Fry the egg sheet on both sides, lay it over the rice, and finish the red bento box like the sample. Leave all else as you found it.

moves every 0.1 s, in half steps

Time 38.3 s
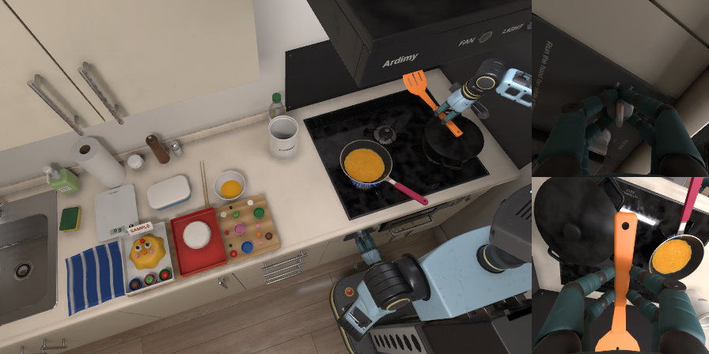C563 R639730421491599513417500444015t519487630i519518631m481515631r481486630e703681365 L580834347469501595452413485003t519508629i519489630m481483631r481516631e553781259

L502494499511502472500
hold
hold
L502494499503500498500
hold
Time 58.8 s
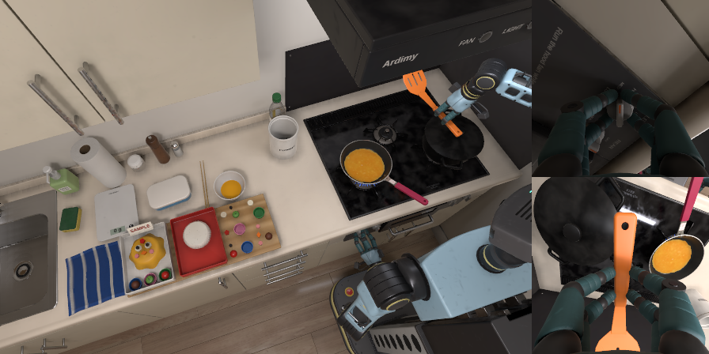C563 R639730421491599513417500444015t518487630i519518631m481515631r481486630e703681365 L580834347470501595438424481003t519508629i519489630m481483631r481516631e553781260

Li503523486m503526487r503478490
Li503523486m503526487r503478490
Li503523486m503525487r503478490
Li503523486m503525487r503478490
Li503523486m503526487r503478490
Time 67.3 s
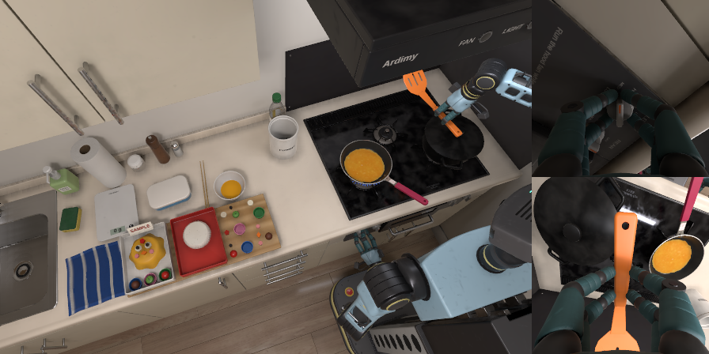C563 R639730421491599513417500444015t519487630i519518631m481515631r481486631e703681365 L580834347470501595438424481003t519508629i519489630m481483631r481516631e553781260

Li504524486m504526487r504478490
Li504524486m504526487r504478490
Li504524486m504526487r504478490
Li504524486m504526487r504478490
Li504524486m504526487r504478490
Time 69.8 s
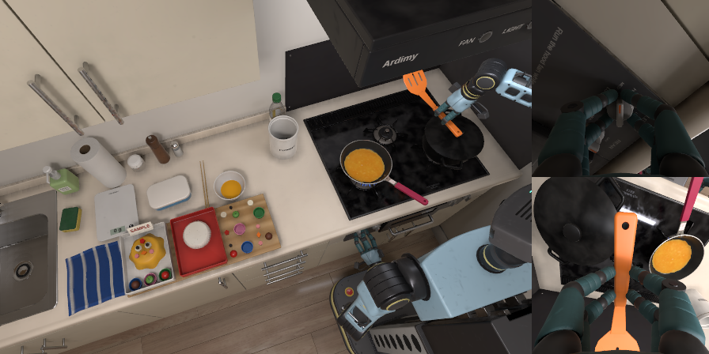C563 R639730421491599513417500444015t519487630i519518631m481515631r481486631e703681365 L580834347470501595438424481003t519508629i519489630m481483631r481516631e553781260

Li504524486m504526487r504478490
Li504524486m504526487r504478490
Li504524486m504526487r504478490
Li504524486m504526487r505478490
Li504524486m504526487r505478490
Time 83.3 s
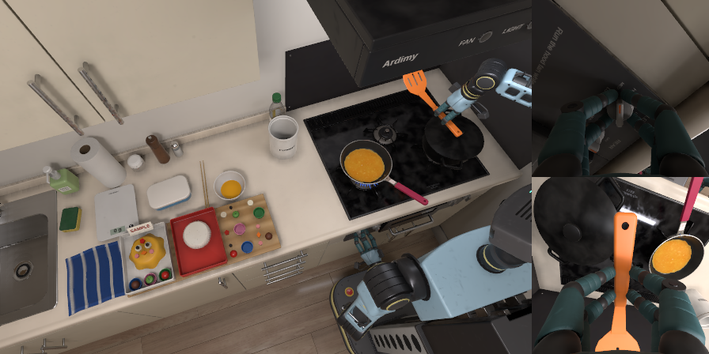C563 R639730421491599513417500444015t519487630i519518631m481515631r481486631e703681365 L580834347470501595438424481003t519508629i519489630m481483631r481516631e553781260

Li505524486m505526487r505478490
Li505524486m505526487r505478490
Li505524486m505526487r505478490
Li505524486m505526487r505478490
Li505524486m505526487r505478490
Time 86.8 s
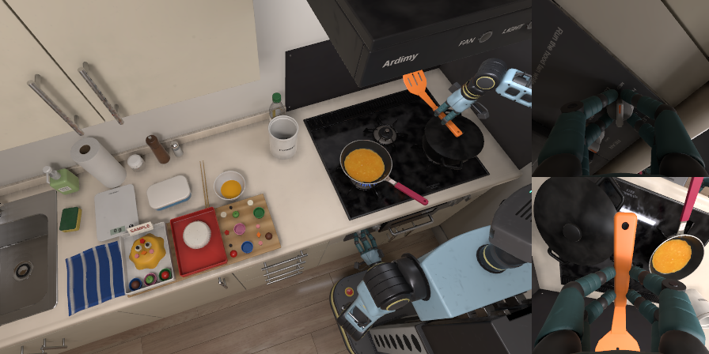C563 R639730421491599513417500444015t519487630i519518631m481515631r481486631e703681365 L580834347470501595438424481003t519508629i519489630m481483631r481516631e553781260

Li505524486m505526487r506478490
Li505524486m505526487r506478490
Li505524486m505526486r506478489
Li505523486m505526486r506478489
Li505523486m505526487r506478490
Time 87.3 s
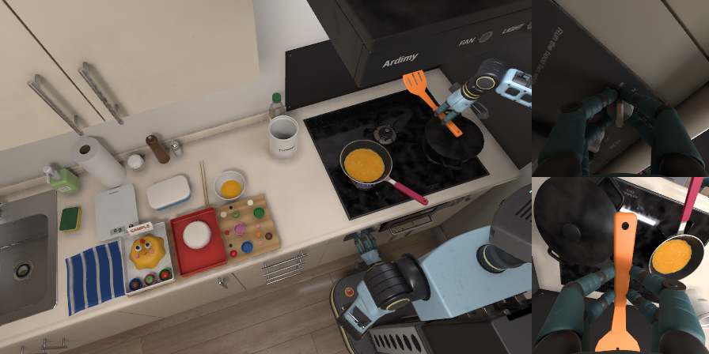C563 R639730421491599513417500444015t519487630i519518631m481515631r481486631e703681365 L580834347470501595438424481003t519508629i519489630m481483631r481516631e553781260

Li505523486m505526486r506478489
Li505523486m505526486r506478489
Li505523486m505526486r506478489
Li505523486m505526486r506478489
Li505524486m505526486r506478489
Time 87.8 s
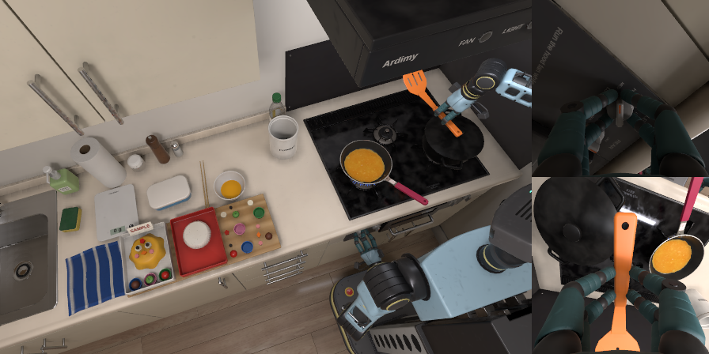C563 R639730421491599513417500444015t519487630i519518631m481515631r481486631e703681365 L580834347470501595438424481003t519508629i519489630m481483631r481516631e553781260

Li505524486m505526486r506478489
Li505523486m505526486r506478489
Li505523486m505526486r506478489
Li505523486m505526486r506478489
Li505523486m505526486r506478489
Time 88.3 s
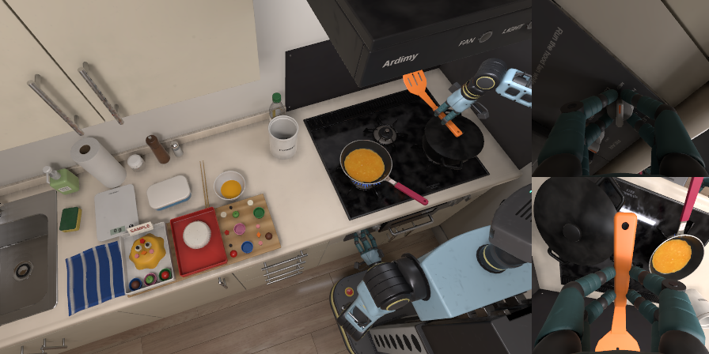C563 R639730421491599513417500444015t519487630i519518631m481515631r481486631e703681365 L580834347470501595438424481003t519508629i519489629m481483630r481516631e553781260

Li505523486m505526486r506478489
Li505523486m505526486r506478489
Li505524486m505526486r506478489
Li505524486m505526486r506478489
Li505523486m505526486r506478489
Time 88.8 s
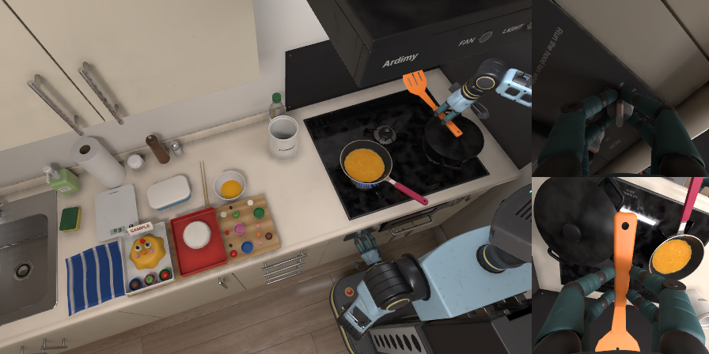C563 R639730421491599513417500444015t519487630i519518631m481515631r481486631e703681365 L580834347470501595438424481003t519508629i519489629m481483630r481516631e553781260

Li505523486m505526486r506478489
Li505523486m505526486r506478489
Li505523487m505526487r506478490
Li505523487m505526487r506478490
Li505523486m505526486r506478489
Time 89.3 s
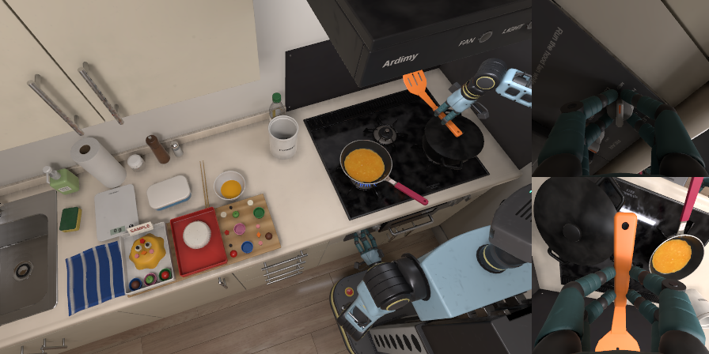C563 R639730421491599513417500444015t519487630i519518631m481515631r481486631e703681365 L580834347470501595438424481003t519508629i519489629m481483630r481516631e553781260

Li505523486m505526486r506478489
Li505523486m505526486r506478489
Li505523487m505526487r506478490
Li505523487m505526487r506478490
Li505523486m505526486r506478489
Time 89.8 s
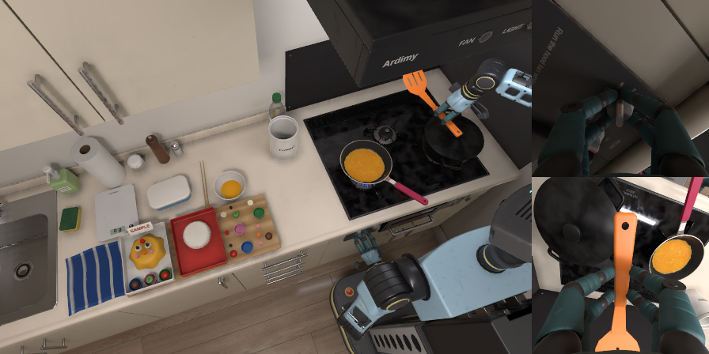C563 R639730421491599513417500444015t519487630i519518631m481515631r481486631e703681365 L580834347470501595438424481003t519508629i519489629m481483630r481516631e553781260

Li505523486m505526486r506478489
Li505523486m505526486r506478489
Li505523487m505526487r506478490
Li505523487m506526487r506478490
Li505523486m506526486r506478489
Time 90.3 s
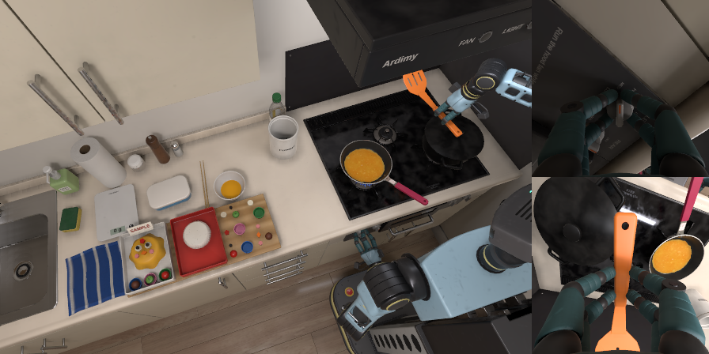C563 R639730421491599513417500444015t519487630i519518631m481515631r481486631e703681365 L580834347470501595438424481003t519508629i519489629m481483630r481516631e553781260

Li505523486m506526486r506478489
Li505523486m506526486r506478489
Li505523487m506526487r506478490
Li505523487m506526487r506478490
Li505523486m506526486r506478489
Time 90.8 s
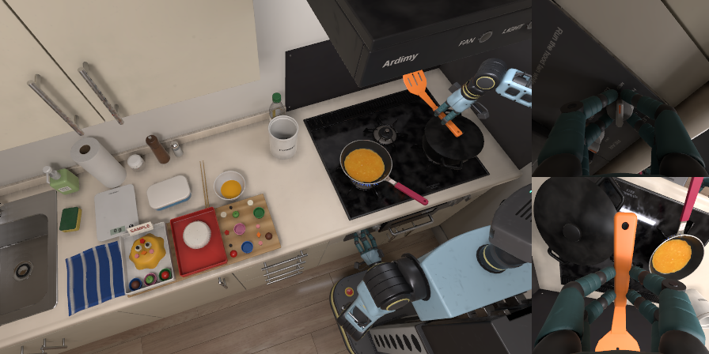C563 R639730421491599513417500444015t519487630i519518631m481515631r481486631e703681365 L580834347470501595438424481003t519508629i519489629m481483630r481516631e553781260

Li505523486m506526486r506478489
Li505523486m506526486r506478489
Li505523487m506526487r506478490
Li505523487m506526487r506478490
Li505523486m506526486r506478489
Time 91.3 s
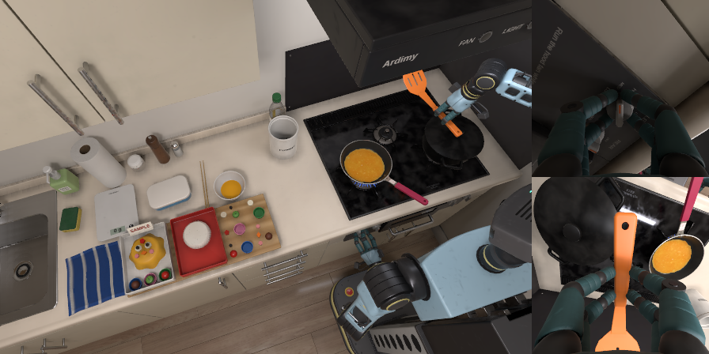C563 R639730421491599513417500444015t519487630i519518631m481515631r481486631e703681365 L580834347470501595438424481003t519508629i519489629m481483630r481516631e553781260

Li505523486m506526486r506478489
Li505523486m506526486r506478489
Li505523487m506526487r506478490
Li505523487m506526487r506478490
Li505523486m506526486r506478489
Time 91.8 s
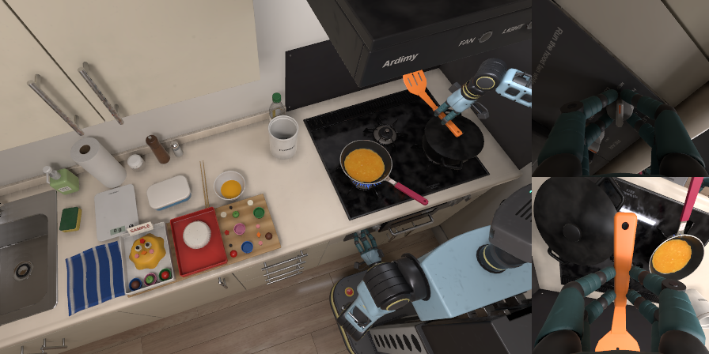C563 R639730421491599513417500444015t519487630i519518631m481515631r481486631e703681365 L580834347470501595438424481003t519508629i519489629m481483630r481516631e553781260

Li505523486m506526486r506478489
Li505523486m506526486r506478489
Li505523487m506526487r506478490
Li505523487m506526487r506478490
Li505523486m506526486r506478489
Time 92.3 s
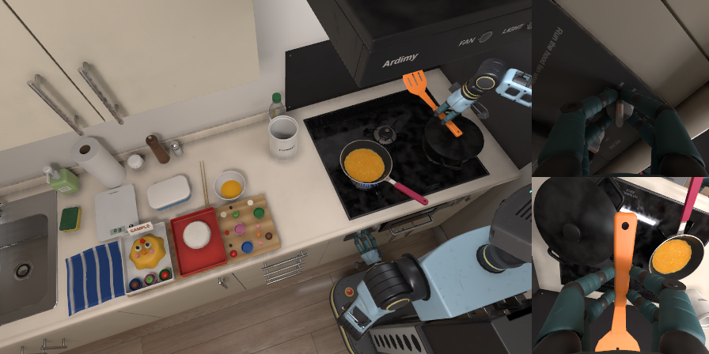C563 R639730421491599513417500444015t519487630i519518631m481515631r481486631e703681365 L580834347470501595438424481003t519508629i519489629m481483630r481516631e553781260

Li505523486m506526486r506478489
Li505523487m506526487r506478490
Li505523487m506526487r506478490
Li505523486m506526486r506478489
Li505523486m506526486r506478489
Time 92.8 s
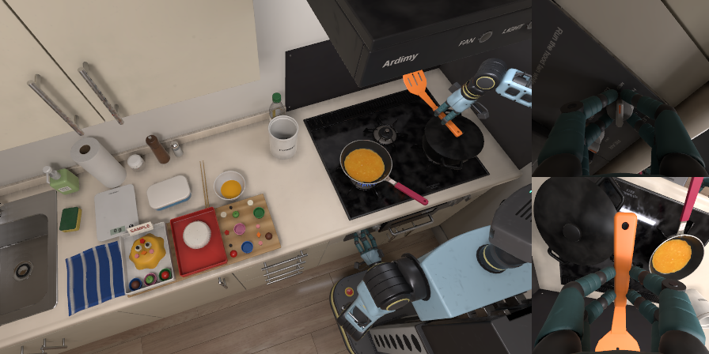C563 R639730421491599513417500444015t519487630i519518631m481515631r481486631e703681365 L580834347470501595438424481003t519508629i519489629m481483630r481516631e553781260

Li505523486m506526486r506478489
Li505523487m506526487r506478490
Li505523487m506526487r506478490
Li505523486m506526486r506478489
Li505523486m506526486r506478489
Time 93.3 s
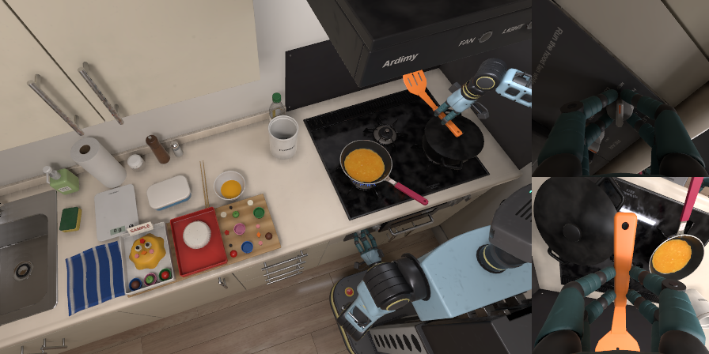C563 R639730421491599513417500444015t519487630i519518631m481515631r481486631e703681365 L580834347470501595438424481003t519508629i519489629m481483630r481516631e553781260

Li505523486m506526486r506478489
Li505523487m506526487r506478490
Li505523487m506526487r506478490
Li505523486m506526486r506478489
Li505523486m506526486r506478489
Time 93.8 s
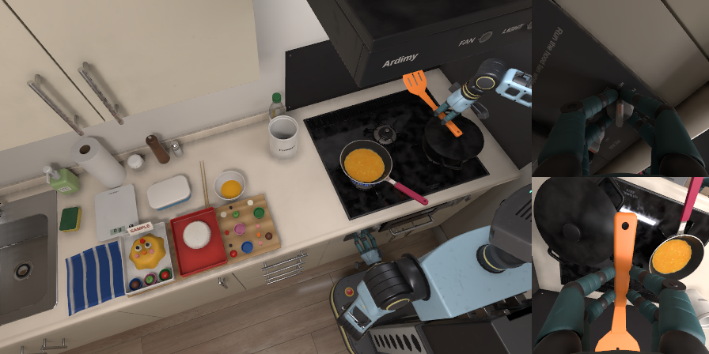C563 R639730421491599513417500444015t519487630i519518631m481515631r481486631e703681365 L580834347470501595438424481003t519508629i519489629m481483630r481516631e553781260

Li505523486m506526486r506478489
Li505523487m506526487r506478490
Li505523487m506526487r506478490
Li505523486m506526486r506478489
Li505523486m506526486r506478489
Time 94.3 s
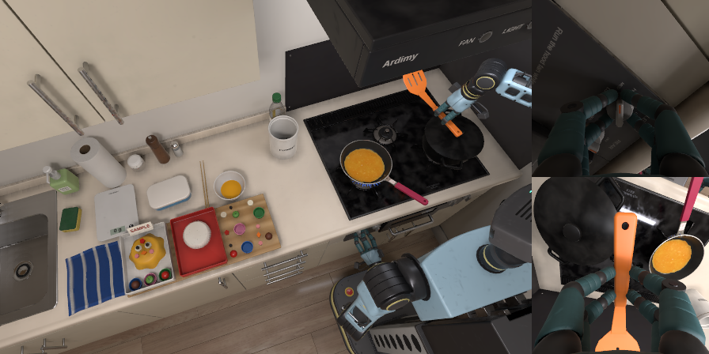C563 R639730421491599513417500444015t519487630i519518631m481515631r481486631e703681365 L580834347470501595438424481003t519508629i519489629m481483630r481516631e553781260

Li505523487m506526487r506478490
Li505523487m506526487r506478490
Li505523486m506526486r506478489
Li505523486m506526486r506478489
Li505523487m506526487r506478490
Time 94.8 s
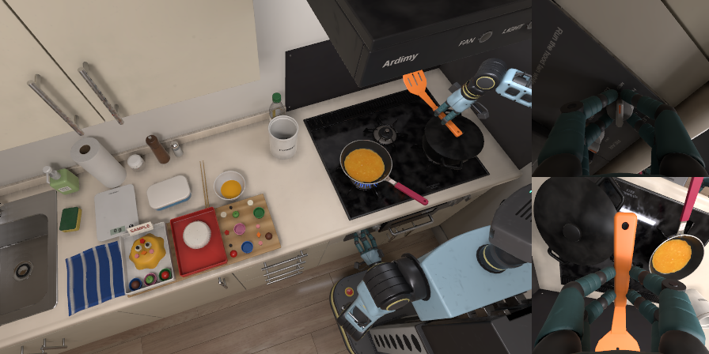C563 R639730421491599513417500444015t519487630i519518631m481515631r481486631e703681365 L580834347470501595438424481003t519508629i519489629m481483630r481516631e553781260

Li505523487m506526487r506478490
Li505523486m506526486r506478489
Li505523486m506526486r506478489
Li505523487m506526487r506478490
Li505523487m506526487r506478490
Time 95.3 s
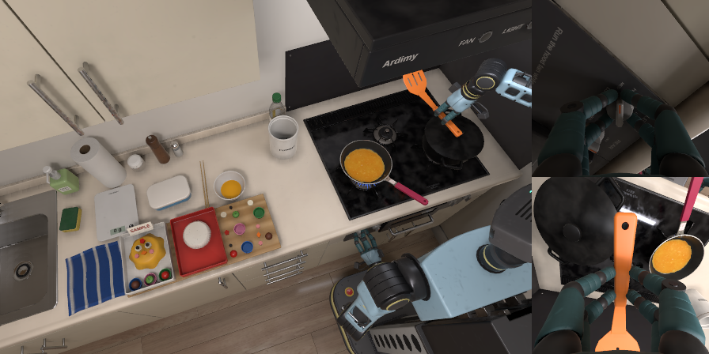C563 R639730421491599513417500444015t519487630i519518631m481515631r481486631e703681365 L580834347470501595438424481003t519508629i519489629m481483630r481516631e553781260

Li505523486m506526486r506478489
Li505523486m506526486r506478489
Li505523487m506526487r506478490
Li505523487m506526487r506478490
Li505523486m506526486r506478489
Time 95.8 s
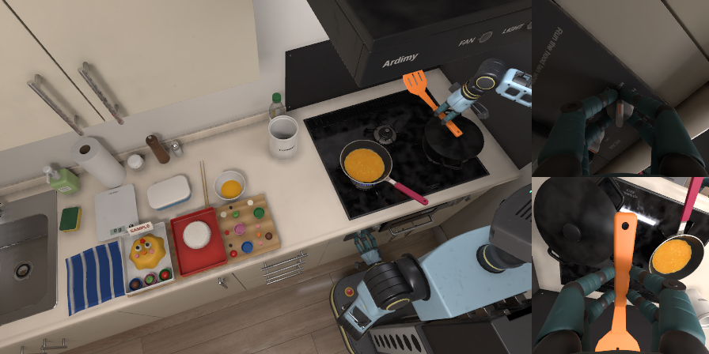C563 R639730421491599513417500444015t519487630i519518631m481515631r481486631e703681365 L580834347470501595438424481003t519508629i519489629m481483630r481516631e553781260

Li505523486m506526486r506478489
Li505523487m506526487r506478490
Li505523487m506526487r506478490
Li505523486m506526486r506478489
Li505523486m506526486r506478489
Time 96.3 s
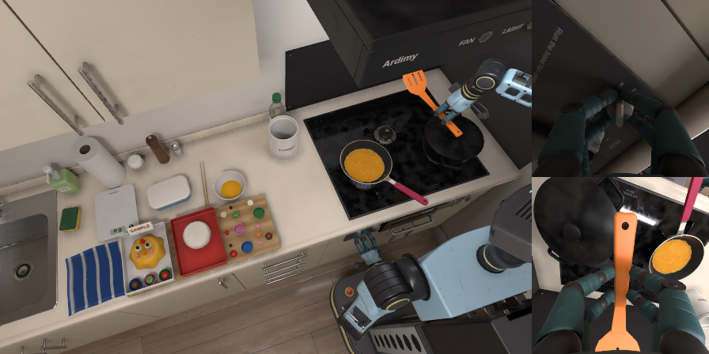C563 R639730421491599513417500444015t519487630i519518631m481515631r481486631e703681365 L580834347470501595438424481003t519508629i519489629m481483630r481516631e553781260

Li505523487m506526487r506478490
Li505523487m506526487r506478490
Li505523486m506526486r506478489
Li505523486m506526486r506478489
Li505523487m506526487r506478490
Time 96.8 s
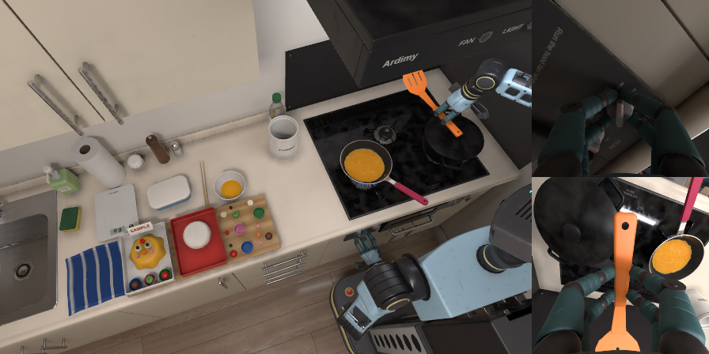C563 R639730421491599513417500444015t519487630i519518631m481515631r481486631e703681365 L580834347470501595438424481003t519508629i519489629m481483630r481516631e553781260

Li505523487m506526487r506478490
Li505523486m506526486r506478489
Li505523486m506526486r506478489
Li505523487m506526487r506478490
Li505523487m506526487r506478490
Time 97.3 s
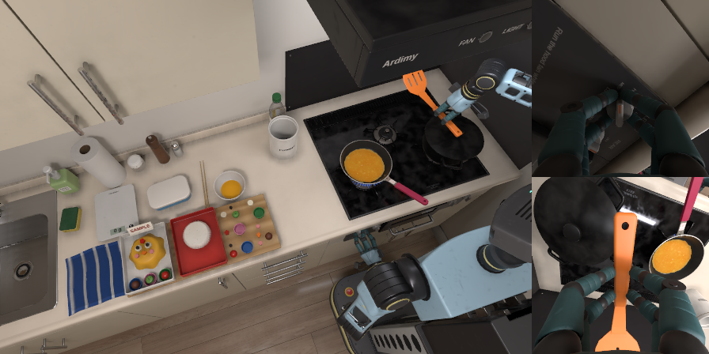C563 R639730421491599513417500444015t519487630i519518631m481515631r481486631e703681365 L580834347470501595438424481003t519508629i519489629m481483630r481516631e553781260

Li505523486m506526486r506478489
Li505523486m506526486r506478489
Li505523487m506526487r506478490
Li505523487m506526487r506478490
Li505523486m506526486r506478489
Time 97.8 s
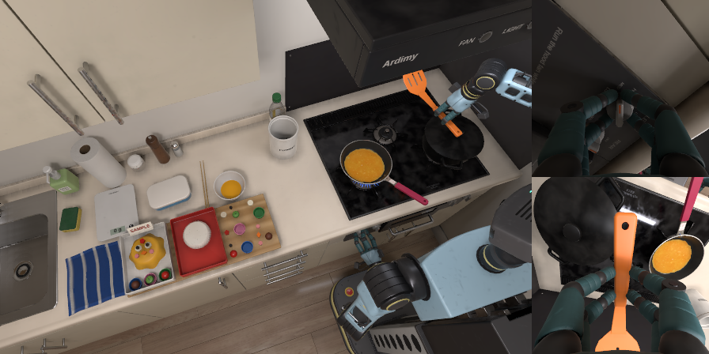C563 R639730421491599513417500444015t519487630i519518631m481515631r481486631e703681365 L580834347470501595438424481003t519508629i519489629m481483630r481516631e553781260

Li505523486m506526486r506478489
Li505523487m506526487r506478490
Li505523487m506526487r506478490
Li505523486m506526486r506478489
Li505523486m506526486r506478489
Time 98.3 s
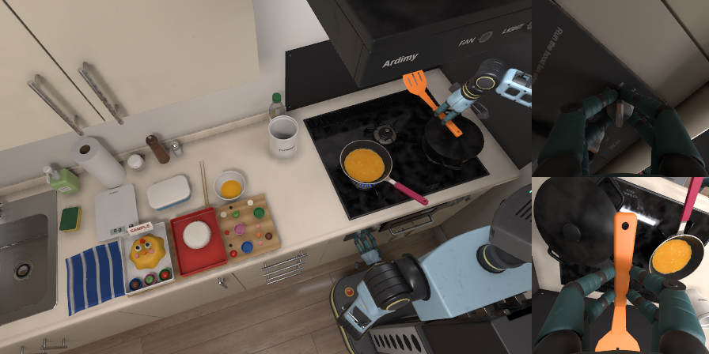C563 R639730421491599513417500444015t519487630i519518631m481515631r481486631e703681365 L580834347470501595438424481003t519508629i519489629m481483630r481516631e553781260

Li505523487m506526487r506478490
Li505523487m506526487r506478490
Li505523487m506526487r506478490
Li505523486m506526486r506478489
Li505523486m506526486r506478489
